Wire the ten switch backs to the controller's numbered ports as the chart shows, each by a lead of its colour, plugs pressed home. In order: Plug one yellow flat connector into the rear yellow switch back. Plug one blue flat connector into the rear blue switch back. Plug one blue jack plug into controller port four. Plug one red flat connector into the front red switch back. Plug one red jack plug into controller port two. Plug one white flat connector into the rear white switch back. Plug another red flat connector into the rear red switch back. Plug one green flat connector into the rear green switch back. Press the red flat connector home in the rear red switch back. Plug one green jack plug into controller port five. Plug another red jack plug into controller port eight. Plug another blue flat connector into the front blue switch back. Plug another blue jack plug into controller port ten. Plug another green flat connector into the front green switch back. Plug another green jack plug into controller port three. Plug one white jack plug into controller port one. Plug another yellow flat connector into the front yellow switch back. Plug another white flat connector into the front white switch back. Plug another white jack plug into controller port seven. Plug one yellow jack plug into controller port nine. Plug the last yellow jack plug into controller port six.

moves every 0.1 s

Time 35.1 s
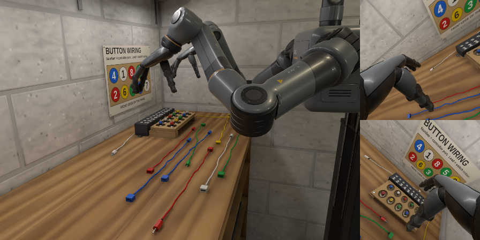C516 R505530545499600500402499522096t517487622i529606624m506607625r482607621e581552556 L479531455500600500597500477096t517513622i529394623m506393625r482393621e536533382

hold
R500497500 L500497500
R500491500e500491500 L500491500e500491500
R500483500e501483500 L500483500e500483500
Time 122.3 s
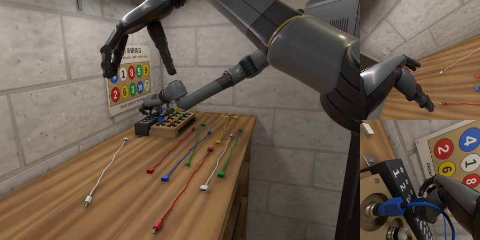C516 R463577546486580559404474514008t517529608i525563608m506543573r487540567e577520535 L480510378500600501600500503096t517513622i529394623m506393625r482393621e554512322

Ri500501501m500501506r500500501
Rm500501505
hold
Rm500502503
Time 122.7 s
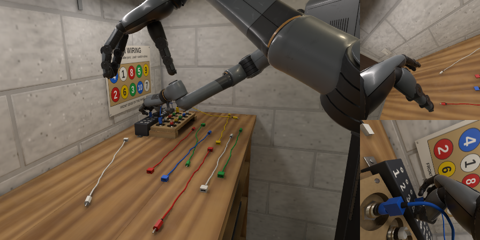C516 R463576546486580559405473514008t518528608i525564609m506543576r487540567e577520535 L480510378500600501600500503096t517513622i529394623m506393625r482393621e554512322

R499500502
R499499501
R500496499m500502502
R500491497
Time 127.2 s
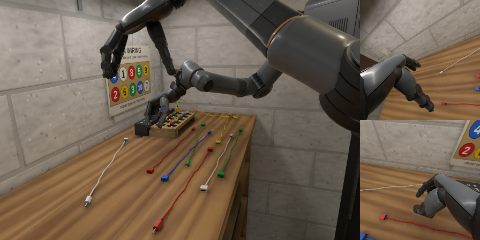C516 R476563462484585450412510546010t517528623i525566625m506544575r487540567e583541519 L479510378500600500600500503096t517513622i529394623m506393625r482393621e554512322

R508531457487503503500t500499500
R507529461491502502500e510518476
R505524467495501501500
R504520475
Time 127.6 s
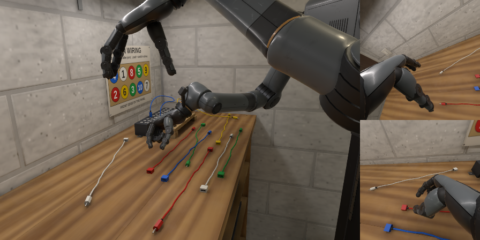C516 R479576443479574436413516547012t517527623i525566625m506544575r487540567e588549508 L480510378500600500600500503096t517513622i529394623m506393625r482393621e554512322

R503514483
R502509490
R501504495
hold
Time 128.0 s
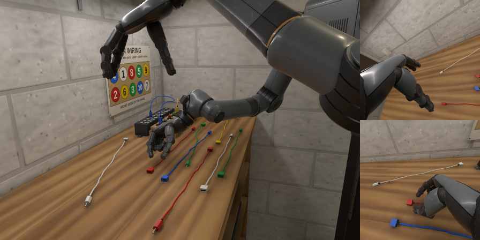C516 R480581437479574436413516547012t517527623i525566625m506544575r487540567e588551504 L479510378500600500600500503096t517513622i529394623m506393625r482393621e554512322

hold
R498501498
R496504495
R493507491
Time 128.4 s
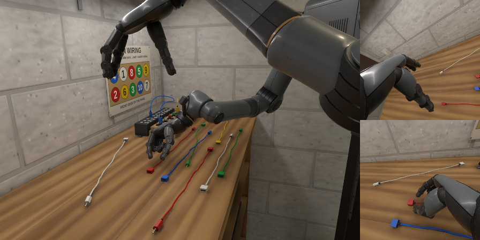C516 R479582435479574436413516547012t517527623i525566625m506544575r487540567e587552503 L479510378500600500600500503096t517513622i529394623m506393625r482393621e554512322

R491509488
R491510488
R493511491499500500500
R496510495
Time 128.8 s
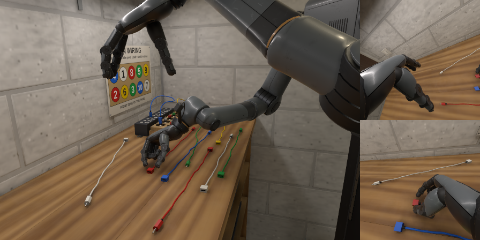C516 R476586431479574436413516547012t517527623i525566625m506544575r487540567e584552498 L479510378500600500600500503096t517513622i529394623m506393625r482393621e554512322

R498508499
R500506500
R500504500
R500503500
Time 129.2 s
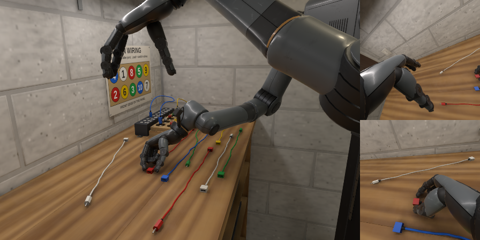C516 R475589430479573435413516546012t517527623i525566625m506544575r487540567e584553497 L479510378500600500600500503096t517513622i529394623m506393625r482393621e554512322

hold
hold
Rt500505500i500496500
hold
Ri500495500
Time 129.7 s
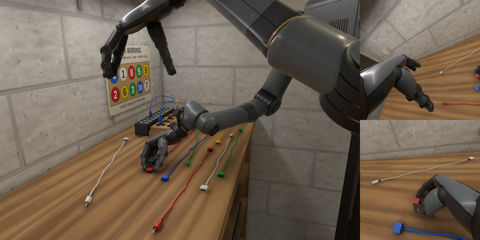C516 R475589430479573435413516547007t517530623i525563625m506544575r487540567e584553497 L479510378500600500600500503096t517513622i529394623m506393625r482393621e554512322

Rt500504500i500495500
Ri500497500
Rt500507498i499493497m500500499r500500499
Rt501515495i499485494m500500497r500500497
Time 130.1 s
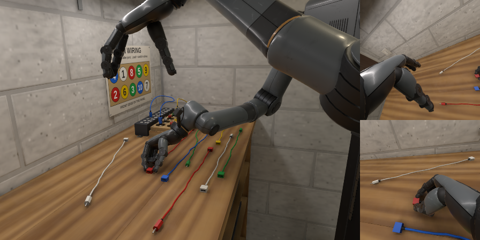C516 R475589430479573435413516547005t517531624i525561625m506544575r487540567e584553497 L480510378500600500600500503096t517513622i529394623m506393625r482393621e554512322

Rt502521492i498480491
Rt502521492m500500497r500500497
R500502501t502521493i498480492m500500497r500500497
R500503501t503520493m500500497r500500497
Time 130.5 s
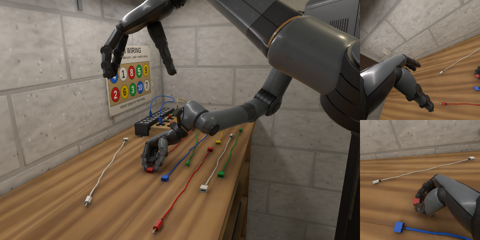C516 R475589430479573435413516546003t516533623i525560624m506544570r487540562e584553497 L480510378500600501600500503096t517513622i529394623m506393625r482393621e554512322

Rm500500497r500500497
hold
Rm500500497r500501497
hold
Rm500500497r500501498
hold
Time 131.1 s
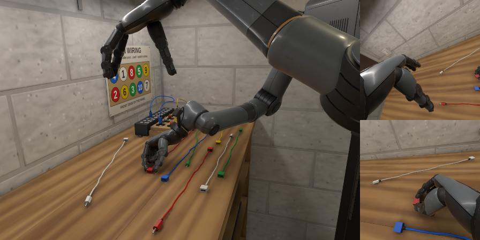C516 R475589430479573435413516546003t516533623i525560625m506544565r487541557e584553497 L480510378500600500600500503096t517513622i529394623m506393625r482393621e554512322

hold
R499500499m500501499r500501499
R498497496
R496492491
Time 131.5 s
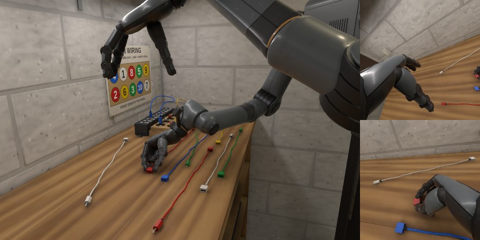C516 R475588429479573435413516547002t514533623i525559625m506545564r486542557e583553496 L479510378500600500600500503096t517513622i529394623m506393625r482393621e554512322

R495485487501500501500t504515496i499485495m500500499
R496478489503499501500t504509498i499491497e488496499
R497472495505497502500
R500468508509493503500t504510497i499489496
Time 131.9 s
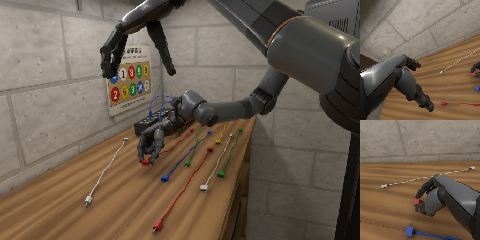C516 R473580425479576438412513546003t514532623i525560625m506545563r486542556e579551496 L479510378500600501600500503096t517513622i529394623m506393625r482393621e554512322

R504465521513490505500t503510498i499490497
R507462533517488507500t503511497i499489496
R509461540519487508500t503513496i499487495e499477544
R510466542519485507500t504515495i499485494e500472547
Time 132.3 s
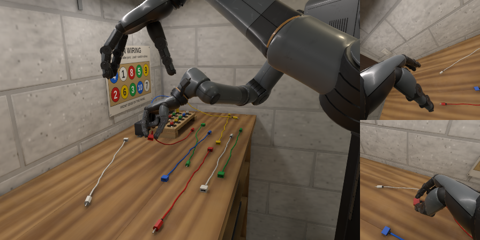C516 R476563441480588457404492528003t514533623i525560625m506545563r486542556e577544510 L479510378500600501600500503096t517513622i529394623m506393625r482393621e554512322

R510473542520483505500t504517494i499483493e501469545
R509482541521482502500t505519494i499481492e501466541
R508490538522482501500t505521493i498479491e502464536
R508495538523482501500e504463533
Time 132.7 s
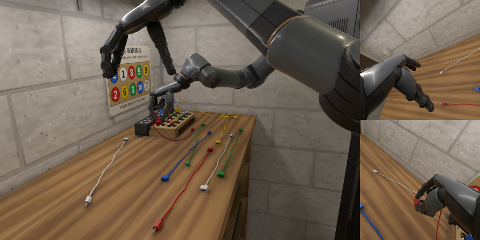C516 R480557460484597482401483498002t513533623i525559625m506545563r486542556e578530528 L479510378500600501600500503096t517513622i529394623m506393625r482393621e554512322

R509498538524482502500t505514496i499485494
R510499538524481504500t505508498i499491497r500501500
R510500537523481506500
R510500538522482508500t504509498
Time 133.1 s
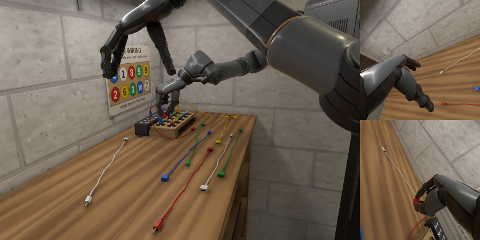C516 R484557477477597512408482465004t515532623i525560625m506545563r486543556e584515540 L479510378500600501600500503096t517513622i529394623m506393625r482393621e554512322

R511501539521482510500
R511501539520481513500
R511501539519481514500t503511497i499489496
R511502539517481516500
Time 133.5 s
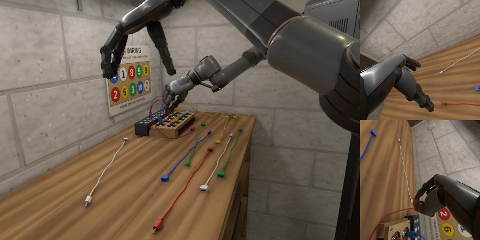C516 R488557493457586528423481439004t515532623i525560625m506545563r486543556e597501547 L479510378500600501600500503096t517513622i529394623m506393625r482393621e554512322

R511504539515482517500t503514496i499487495
R510508540513484515500t503516495i499485494
R507511540510488513500t504518494i499483493
R504517536506492509500t505520493i499481492
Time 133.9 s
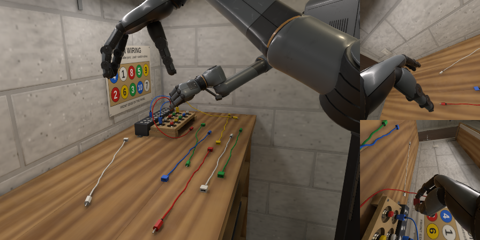C516 R492560511430566528447480417003t514533623i525559625m506545563r486543556e615506545 L480510378500600501600500503096t517513622i529394623m506393625r482393621e554512322

R502521529503496505500t505522493i498479491
R499521519501498503500t505518494i498482492
R498518511500500501500t506516495i499484493
R499514505t506509498i499490497
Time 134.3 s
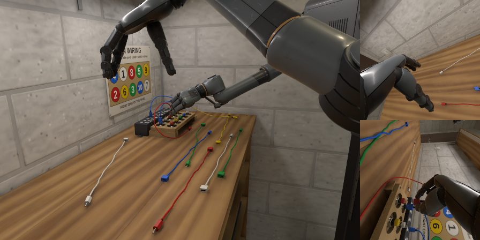C516 R491567518427563527451479415002t513533623i525559625m506545563r486543556e620516541 L479510378500600500600500503096t517513622i529394623m506393625r482393621e554512322

R500508501i499491497
R501504500
Rt503509497
R500500500
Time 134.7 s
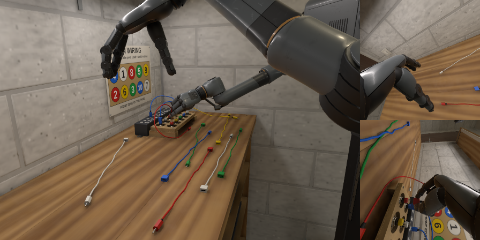C516 R491569518427563527450479416004t515532623i525560625m506545563r486543556e620518540 L479510378500600500600500503096t517513622i529394623m506393625r482393621e554512322

hold
hold
hold
hold
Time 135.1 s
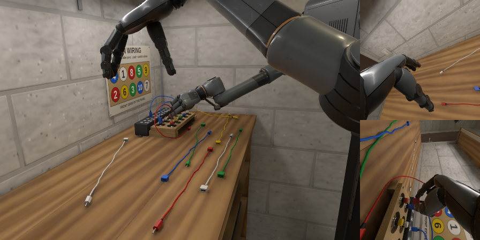C516 R491569518427563527450479416004t515532623i525560625m506545563r486543556e620518540 L479510378500600500600500503096t517513622i529394623m506393625r482393621e554512322

hold
hold
hold
R500498497
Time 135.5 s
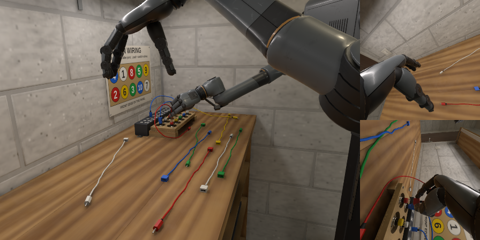C516 R491569518427563527450479416004t515532623i525560625m506545563r486543556e619517540 L479510378500600500600500503096t517513622i529394623m506393625r482393621e554512322

R500495494
R499492487
R498489480499501499500
R495488469497502497500
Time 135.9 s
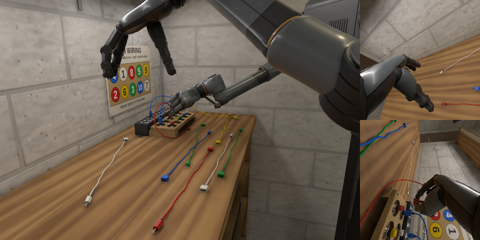C516 R491566511429564527449479417004t515532623i525560625m506545563r486543556e618515541 L480510378500600500600500503096t517513622i529394623m506393625r482393621e554512322

R493491459495504495500
R489494450494506493500t502511497i499489496
R487497445493508492500
R486499443492509491500t502513497i499487495
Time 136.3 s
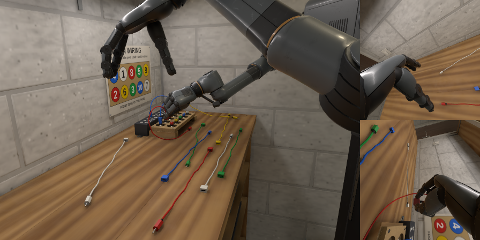C516 R486564489439574528439477424003t514532623i525560625m506545563r486543556e604513544 L479510378500600500600500503096t517513622i529394623m506393625r482393621e554512322

R486501441490509491500t503515496i499485494
R485501441490510491500t504517495i499483493
R486501441490509492500t505519493i499481492
R486500441489509493500t505521493i498479491e460532464
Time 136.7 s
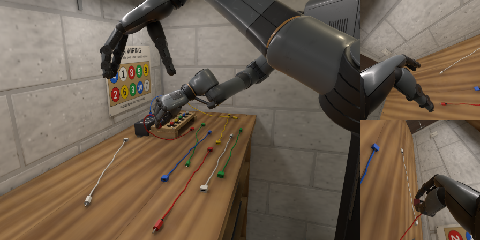C516 R480565464453585524426476438002t513533623i525559625m506545563r486543556e585526534 L479510378500600500600500503096t517513622i529394623m506393625r482393621e554512322

R485501441489509493500e462529458
R485501441489509493500t506520493e465527454
R486501441488510494500e470524450
R486501442488510495500e473520449
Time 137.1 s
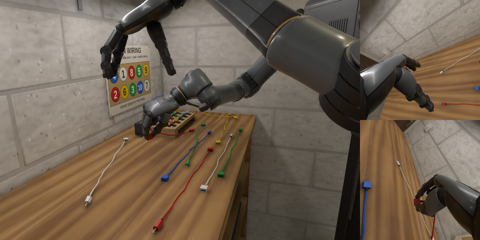C516 R474566441463592516416475452002t512533623i525559625m506545563r486543556e569538514 L479510378500600500600500503096t517513622i529394623m506393625r482393621e554512322

R486501442488509496500e477514448
R486502442487509497500e480510447
R486502441487510497500t508521493e483506447
R486503443487510498500
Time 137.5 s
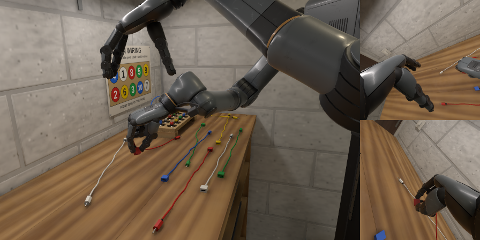C516 R467567412471596502408473472002t513533623i525559625m506545563r486543556e559542491 L479510378500600500600500503096t517513622i529394623m506393625r482393621e554512322

R486502442487509499500e483495452
R486502442487509499500e475482462
R486501446487509500500e478480463
R488501458489507500500e489487465
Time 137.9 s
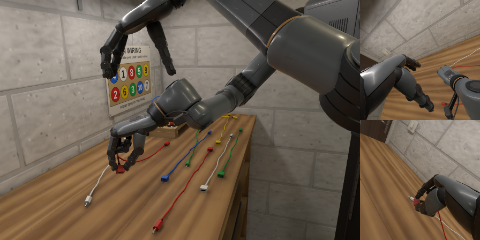C516 R461567387472595488405471490002t513533623i525559625m506545563r486543556e550536471 L479510378500600500600500503096t517513622i529394623m506393625r482393621e554512322

R493501471492505500500e497493473
R498500492497502501500
R502499512502498501500t507518494i498482492
R506499531506495500500t507512497i499488496e507511525
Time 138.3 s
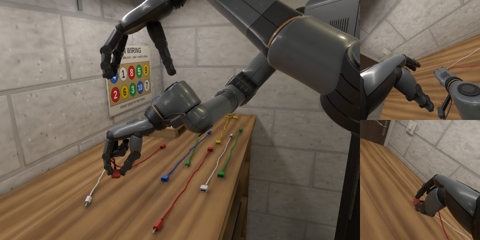C516 R461567384472595486405471492002t513533623i525559625m506545563r486543556e550535467 L479510378500600501600500503096t517513622i529394623m506393625r482393621e554512322

R509498540508494500500t506509498i499491497e509512534
R510498544509494501500t505511497i499489496e507508539
R510498544510493501500t504514496i499487495e507504541
R510498544510493501500t503516495i499485494e508501541
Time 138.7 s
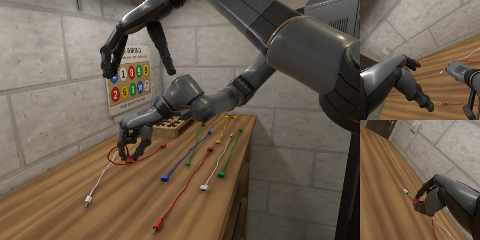C516 R466566404471596497407471477004t516532623i525560625m506545563r486543556e553539482 L479510378500600501600500503096t517513622i529394623m506393625r482393621e554512322

R510498544510493501500t503518494i498483493e509499541
R511498543509493502500t504520493i498481492e510497540
R511498544509493502500t505522492i498479491
R510498544510493502500
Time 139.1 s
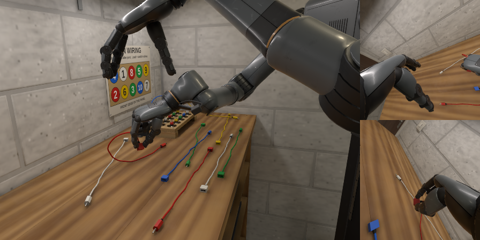C516 R470566424468594507411472464002t514533623i525559625m506545563r486543556e558538500 L479510378500600501600500503096t517513622i529394623m506393625r482393621e554512322

R510498544510493502500
R511498543509493503500
R511498543509493503500e518484539
R511498543509493504500e519480538
